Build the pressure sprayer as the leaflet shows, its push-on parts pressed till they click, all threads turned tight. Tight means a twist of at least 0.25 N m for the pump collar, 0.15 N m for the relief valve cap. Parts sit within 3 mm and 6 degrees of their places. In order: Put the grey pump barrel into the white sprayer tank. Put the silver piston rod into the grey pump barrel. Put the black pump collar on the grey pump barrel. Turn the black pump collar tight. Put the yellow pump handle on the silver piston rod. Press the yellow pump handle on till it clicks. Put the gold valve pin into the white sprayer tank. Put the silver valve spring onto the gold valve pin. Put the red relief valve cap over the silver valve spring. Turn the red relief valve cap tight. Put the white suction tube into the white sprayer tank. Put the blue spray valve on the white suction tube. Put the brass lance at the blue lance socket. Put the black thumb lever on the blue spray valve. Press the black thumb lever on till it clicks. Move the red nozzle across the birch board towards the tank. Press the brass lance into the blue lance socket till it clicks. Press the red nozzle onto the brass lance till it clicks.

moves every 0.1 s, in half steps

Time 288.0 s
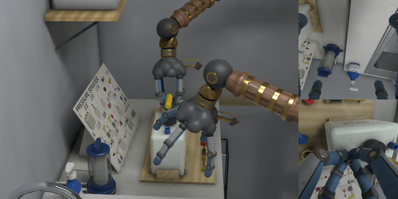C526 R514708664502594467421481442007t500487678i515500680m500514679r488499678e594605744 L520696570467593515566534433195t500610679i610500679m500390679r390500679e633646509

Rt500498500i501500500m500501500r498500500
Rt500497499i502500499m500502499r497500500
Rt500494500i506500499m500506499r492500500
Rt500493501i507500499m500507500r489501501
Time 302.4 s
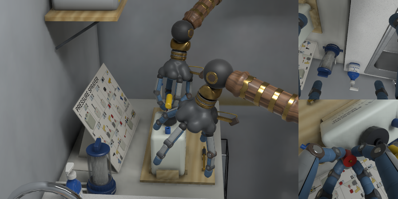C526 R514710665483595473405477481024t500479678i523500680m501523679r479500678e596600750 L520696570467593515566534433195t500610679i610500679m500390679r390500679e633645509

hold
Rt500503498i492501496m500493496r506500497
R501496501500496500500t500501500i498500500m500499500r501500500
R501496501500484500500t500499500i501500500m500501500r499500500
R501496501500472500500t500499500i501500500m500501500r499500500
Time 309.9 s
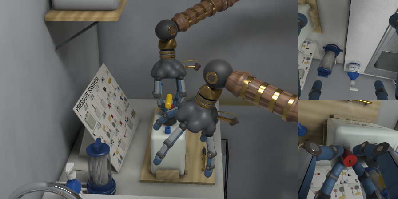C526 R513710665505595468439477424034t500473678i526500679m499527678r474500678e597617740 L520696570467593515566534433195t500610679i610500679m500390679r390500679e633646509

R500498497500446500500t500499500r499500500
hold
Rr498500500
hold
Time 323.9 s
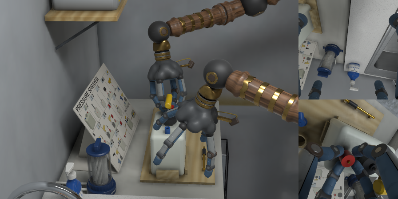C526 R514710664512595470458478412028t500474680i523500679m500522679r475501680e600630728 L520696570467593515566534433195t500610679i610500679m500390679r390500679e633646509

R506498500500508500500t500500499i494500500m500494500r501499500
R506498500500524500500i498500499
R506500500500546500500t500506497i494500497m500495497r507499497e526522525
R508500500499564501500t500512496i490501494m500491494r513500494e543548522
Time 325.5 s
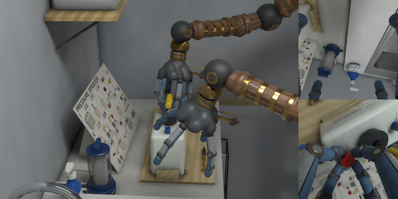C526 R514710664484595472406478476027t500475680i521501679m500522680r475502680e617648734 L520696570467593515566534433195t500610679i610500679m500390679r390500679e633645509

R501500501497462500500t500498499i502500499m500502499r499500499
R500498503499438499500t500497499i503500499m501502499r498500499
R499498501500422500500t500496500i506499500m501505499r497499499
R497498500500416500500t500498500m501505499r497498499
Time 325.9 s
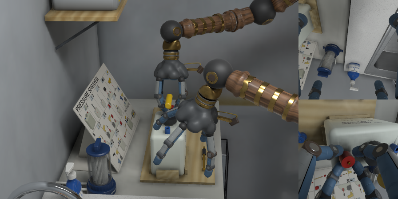C526 R514710664500595468428478435034t500472679i525501679m500526679r472502679e610641733 L520696570467593515566534433195t500610679i610500679m500390679r390500679e633646509

R497496500500414500500m500504500r499498499e433434464
R499494499500430500500m500501500
R500494500500466500500i501500500r501500500
R504498502
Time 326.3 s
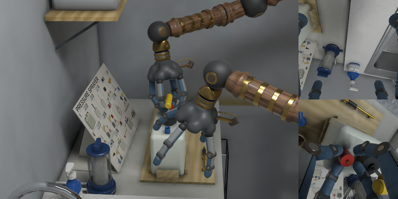C526 R514710663513595470459478412036t500472679i527500679m500528678r472500679e600631728 L519696570467593515566534433195t500610679i610500679m500390679r390500679e633646509

hold
hold
hold
R501500504t500503500i498500500m500499500r502500500
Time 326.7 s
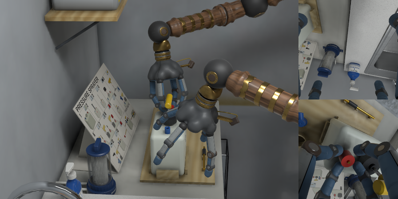C526 R514710664513595470459478412036t500472679i528500679m500528678r472500679e600631728 L520696570467593515566534433195t500610679i610500679m500390679r390500679e633646509

R500500506499502501500t500505500i495500500m500496500r505500500
R501498504499506501500t500505500i495500500
R506498503499512501500t500505500i495500500m500496500r505500500
R507498502500530500500t500500499i499500499m500496500r505500500e517512517
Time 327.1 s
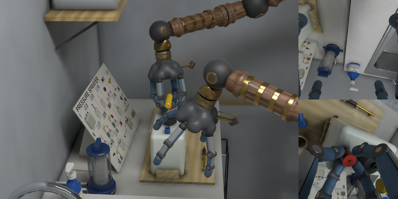C526 R514710665511594469455477414028t500476680i524500680m500524679r476500679e602633729 L520696570467593515566534433195t500610679i610500679m500390679r390500679e633646509

R507500502500552500500t500499499i500500499m500496500r505500500
R508500500500570500500t500502499i498500499m499500500r501499499e551558513
R508500500500582500500t500507498i491501497m499494497r506499496
R510500499500586500500t500511496i486501494m499489494r512499493
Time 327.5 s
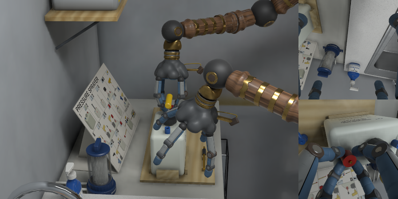C526 R514710665495595468419477446026t500477679i524500679m500523679r478501679e612643733 L520696570467593515566534433195t500610679i610500679m500390679r390500679e633646509

R509498497500580500500t500511495i483500492m500485492r516499492
R504498499499550501500
R503498500499518501500i485500492
Rt500510495
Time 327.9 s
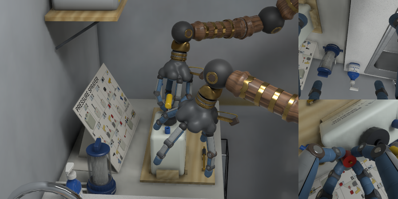C526 R514711665483595472404477481024t500479679i522499679m500522678r478502678e619651733 L520696570467593515566534433195t500610679i610500679m500390679r390500679e633646509

hold
Rt500508496i488501494m500489494r512499494
R503498500500498500500t500503499i495500498m500496498r504500498
R503496503500494500500t500499500i501500500m500501500r499500500
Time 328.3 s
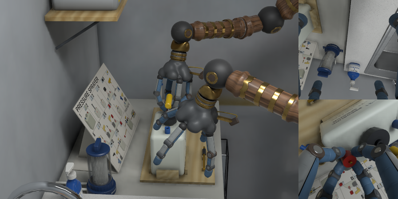C526 R514710665484595472405478480025t500478679i522499679m500523679r478502679e619650733 L520696570467593515566534433195t500610679i610500679m500390679r390500679e633646509

R503496503500486500500t500499500i501500500m500501500r499500500
R501498501499474501500t500498500i502500500m500502500r498500500
R500498503499450501500t500498500m500502500r498500500
R500498503500428500500t500496500i504500500m500503500r496500500
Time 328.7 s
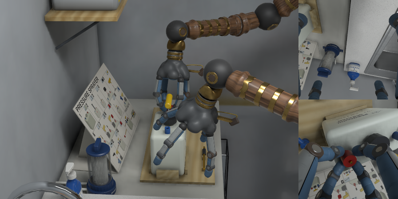C526 R514710665492594468415477453030t500475679i525500679m500525679r475501679e615647733 L520696570467593515566534433195t500610679i610500679m500390679r390500679e633646509

R499498501500418500500i503500499
R497498500500414500500r498500500e436436473
R499496499500418500500e433430467
R500496500500448500500r499499500
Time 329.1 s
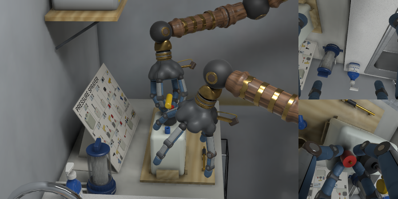C526 R514710665512594469456477413035t500473679i527500678m500527679r473501679e602634729 L519696570467593515566534433195t500610679i610500679m500390679r390500679e633646509

hold
Rm500501500
R506496503501500501500
hold
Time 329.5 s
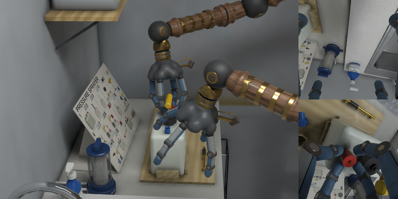C526 R514710665512595470459477412035t500473679i528500678m500528679r472500679e601632728 L520696570467593515566534433195t500610679i610500679m500390679r390500679e633646509

Rt500503500i499500500m500498500r502500500
Rt500506500i496500500m500495500r505500500
R503498500500502500500
R504498502500506500500t500506500i496500500m500495500r505500500
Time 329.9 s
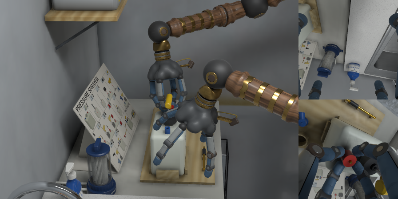C526 R514710665512595470458478412028t500477680i525500679m500524679r476500679e601632728 L520696570467593515566534433195t500610679i610500679m500390679r390500679e633646509

R506498503499512501500t500500499i496500500m500495500r505500500
R506498503499530501500i495500500m500499500r506500500
R507500502500550500500t500505497i495500497m500493496r505499497e528524523
R508502500500568500500t500510496i490501495m500488494r510499494
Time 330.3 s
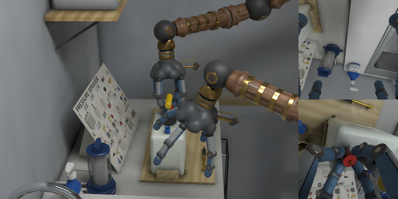C526 R514710665503595468435477427026t500478679i523499679m500523679r478501680e605636732 L520696570467593515566534433195t500610679i610500679m500390679r390500679e633645509

R508500500500578500500t500513495i486501492m500483491r515499491
R508500500500582500500m500484492
R507500499499580501500e544544505
R504498499499556501500i486499493
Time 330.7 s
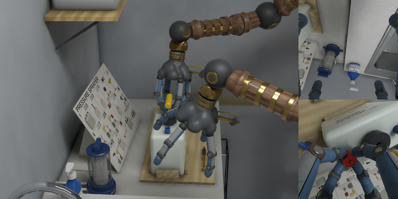C526 R514711665484595472406477476024t500480679i523500678m500523679r479501679e616647735 L520696570467593515566534433195t500610679i610500679m500390679r390500679e633645509

R503498500499524501500
hold
hold
hold
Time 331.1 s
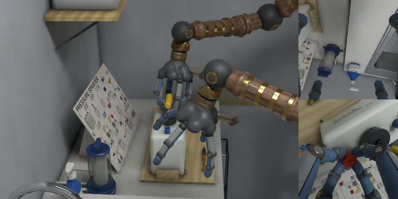C526 R514710665483595472405477481024t500479679i523500678m500523679r479501679e618648735 L520696570467593515566534433195t500610679i610500679m500390679r390500679e633646509

R503498500500498500500t500510495i488500493m501485492r512500493
R503498500500494500500t500504498i494500497m500493497r506500497
R501498501499484501500t500499500i501500500m500501500r499500500
R501498501499472501500
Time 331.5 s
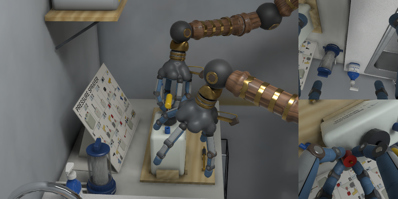C526 R514710665485595471406477475026t500479679i523500679m500524679r478501679e617647735 L520696570467593515566534433195t500610679i610500679m500390679r390500679e633646509

R499498501500448500500t500498500i502500500m500502500r499500500
R499498501500426500500t500498500i502500500m500502500r498500500
R499498501500416500500t500496500i504500500m500504500r496500500
R499498499500414500500t500495500i504500500m500503500r495500500e437434472
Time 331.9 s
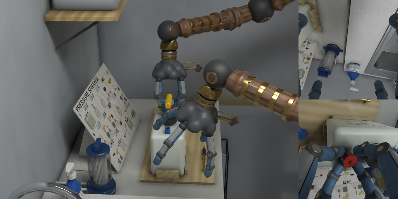C526 R514711665503595468435477427033t500475679i527500679m500527680r475500679e608639733 L520696570467593515566534433195t500610679i610500679m500390679r390500679e633646509

R499496499500422500500i502500500
R500494503500452500500r498500500
Rt500500499
hold
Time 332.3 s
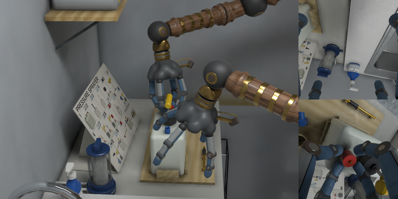C526 R514710665513594470459477412036t500472679i528500679m499528680r472500679e600631729 L520696570467593515566534433195t500610679i610500679m500390679r390500679e633646509

R504498502499500501500
Rm501500499
hold
Rt500502500i498500500m500496499r503500500
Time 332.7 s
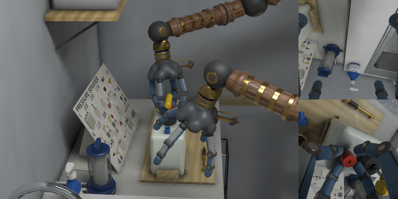C526 R514710665512594469459476412036t500472678i528500679m500528679r472500679e600631729 L520696570467593515566534433195t500610679i610500679m500390679r390500679e633646509

R503498500503502500500t500504501i495500500m500495500r505500500
R504498502503504500500
R504498502501506501500t500504500i495500500m500495500r505500500
R504498502500512500500t500506500i495500500m500495500r505500500e500498506
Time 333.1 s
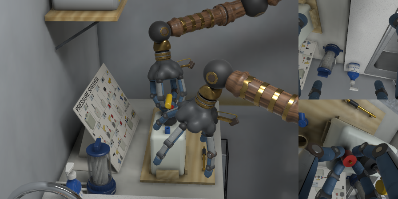C526 R514710665511595470456478413027t500476679i524500679m500523679r477500679e601631729 L520696570467593515566534433195t500610679i610500679m500390679r390500679e633646509

R507500502500530500500t500503500i500499500m500500499r503500500
R507500502500552500500t500504498i494500497m500494497r506499497
R508500500499570501500t500507495i488500493m499488493r511499493e552560514
R508500500499580501500t500510494i484500491m499483491r515498491
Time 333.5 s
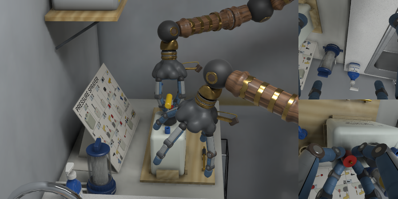C526 R514711665498595468424478439025t500478679i523500679m501523679r478501679e608638734 L520696570467593515566534433195t500610679i610500679m500390679r390500679e633646509

R508500500500582500500m499485492r514499492
R508498500500580500500i486500493
R507498499499554501500t500508495i486501493
Rm498485492
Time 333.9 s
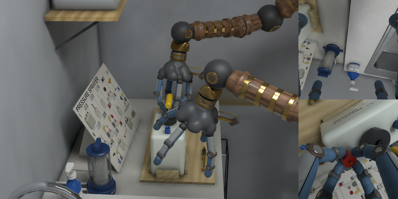C526 R514711665483595473404477481024t500479678i522500678m501522678r479501678e618649734 L520696570467593515566534433195t500610679i610500679m500390679r390500679e633645509

R501498501500504500500
hold
R504496502
Rt500507497i488501494m499488494r511499494
R504496502499498501500t500503499i495500498m499495498r505499498
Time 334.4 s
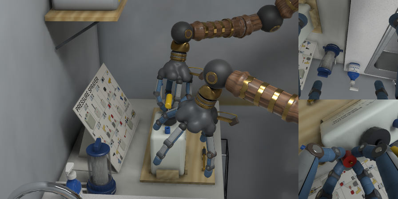C526 R514711665483595473404478481024t500478678i522500678m501522678r479501678e618649734 L520696570467593515566534433195t500610679i610500679m500390679r390500679e633646509

R503496503499494501500t500499500i501500500m500501500r499500500
R503496503500486500500i501500500
R501498501500476500500t500498499i501500499m500501499r498500499
R500498503500452500500t500498499i502500499m500502499
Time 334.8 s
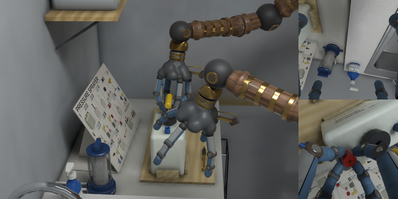C526 R514711665485595472406478474028t500477678i525500679m501524679r477501679e616648734 L520696570467593515566534433195t500610679i610500679m500390679r390500679e633645509

R500498503500430500500t500498500r498500500
R499498501500418500500m501502500
R497498500500414500500e437438472
R499496499500418500500r498500500e432430466
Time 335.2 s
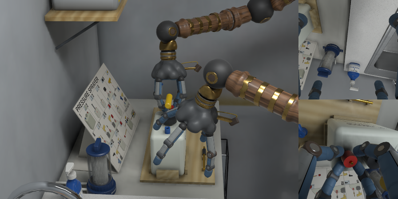C526 R514711665504595469439478424032t500475678i526500678m501526678r475500678e606637731 L520696570467593515566534433195t500610679i610500679m500390679r390500679e633646509

R499496499500444500500t500499500m500501500
Ri501500500m499501500r498500500
Rt500498501i501500501
R506496503r499500501
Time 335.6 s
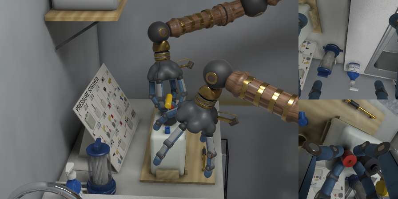C526 R513711665512595471459478412034t500474678i527500678m500527678r473500678e600631728 L520696570467593515566534433195t500610679i610500679m500390679r390500679e633646509

Rt500500501i500500501m500500501r500500501
Rt500505500i495500500m500496500r504500500
R503500500500502500500m500496500r505500500
R503498500500504500500t500506500i494500500m500495500r505500500
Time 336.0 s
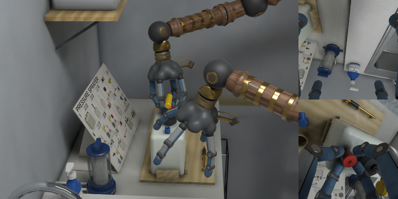C526 R514711665512595471458478412029t500476679i524500679m500525679r476500679e600631728 L520696570467593515566534433195t500610679i610500679m500390679r390500679e633646509

R504498502500510500500t500505500i494500500m500495500r505500500
R504498502500528500500t500500499i499500500m500501500r505500500
R507498502499548501500t500503498i494500497m499495498r505499498
R508500500499568501500t500508495i488500493m499490494r510499494e549556520
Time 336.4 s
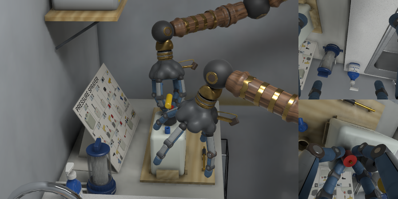C526 R514711665505595469441478422027t500477679i524500680m501524679r478501680e604635732 L520696570467593515566534433195t500610679i610500679m500390679r390500679e633646509

R508500500500580500500t500511495i484500491m499485492r514499492
R508500500500584500500i484501491m500485492r514500492
R507498499501582501500
R506498500499558501500
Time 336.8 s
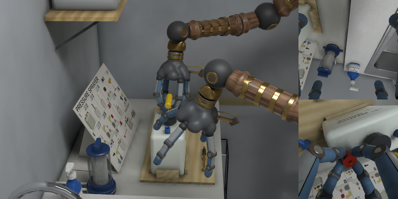C526 R514711665486595472407478471024t500479678i522500679m500523678r479501679e616648734 L520696570467593515566534433195t500610679i610500679m500390679r390500679e633646508

R503498500499524501500
Ri485500493m500487493r513499493
Rt500506497i489501495m500490495r510499495
Rr509499495
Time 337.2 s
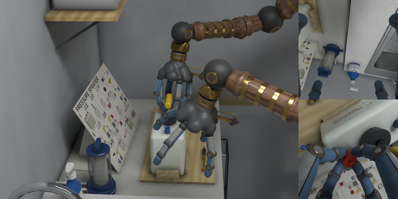C526 R514711665483595473404478481024t500479678i522500679m500523678r479500679e618650733 L520696570467593515566534433195t500610679i610500679m500390679r390500679e633646509

Rt500503499i495500498m500496498r504500498
R504498502500496500500t500501500i500500499m500501500r500501500
R503498503500488500500t500499500i501500500r499500500
R501498501499476501500t500498500i501500500m500501500r498500500
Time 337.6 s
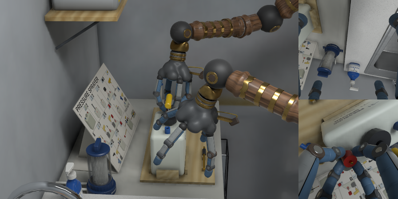C526 R514711665485595472406478475027t500478679i524500679m500525679r477500679e617649734 L520696570467593515566534433195t500610679i610500679m500390679r390500679e633646509

R499498501499454501500t500498499i502500499m500502499
R499498501500432500500t500496499i504500499m500504499r496500499
R499498501500420500500m500503500r497500500
R499498501499416499500t500497500r497500500
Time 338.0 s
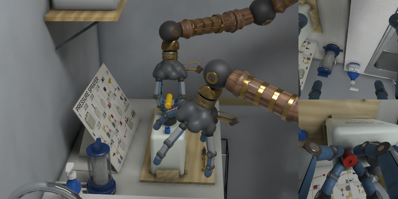C526 R514711665501595468431477431034t500474678i527500679m500528678r474500678e610641733 L520696570467593515566534433195t500610679i610500679m500390679r390500679e633646509

R499496499499416499500m500500501e433428464
R499494499500440500500
R501494501501474501500r499500500
R507498502
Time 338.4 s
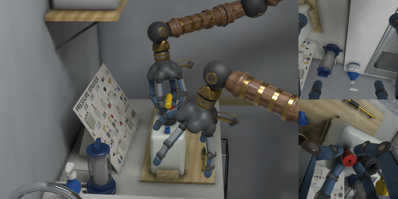C526 R513711665512595470460478411035t500473678i528500679m500528679r473500679e600631728 L519696570467593515566534433195t500610679i610500679m500390679r390500679e633645509

hold
hold
hold
R501500499500502500500t500503500i497500500m500496500r503500500
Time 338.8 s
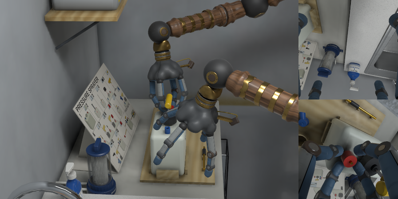C526 R514711665512595470459478412035t500473678i528500679m500527679r472500679e601632728 L520696570467593515566534433195t500610679i610500679m500390679r390500679e633645509

R503498500499504499500t500504500i496500500m500495500r504500500
R504498502499506499500i496500500m500495500r505500500
R504498502500512500500t500504501i495500500m500495500r505500500
R507498502501532501500t500504500i495500500m500499499r505500500
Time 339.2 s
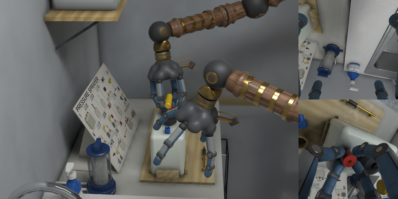C526 R514711665511595469454478414028t500477679i525500679m500524680r476500679e601633728 L520696570467593515566534433195t500610679i610500679m500390679r390500679e633645509

R507498502501554501500t500501499i498500499m500496498r502500499
R508500500500572500500t500504497i493500496m500490495r508499496e551558515
R508500500499582501500t500507495i487500492m499484492r513499492
R508500500499584501500t500509495i485500492m499483491r514499492
